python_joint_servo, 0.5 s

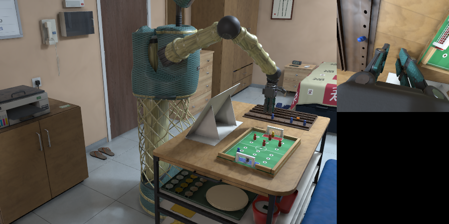R joints 119 29 42 107 109 53 74, 708 -128 118, -1 0 -100, -23 -97 1, 28. Torso joints 725. Base. Camera 827 -1996 749, -37 86 -34, 92 39 -1
arm.servo_j([2.069, 0.504, 0.725, 1.874, 1.897, 0.927, 1.298])
arm.gripper.move(0.028)
torso.move(0.725)
base.move(0.000, 0.000, 0.000)

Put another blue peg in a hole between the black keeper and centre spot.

arm.servo_j([1.995, 0.343, 0.789, 1.767, 1.929, 0.916, 1.358])
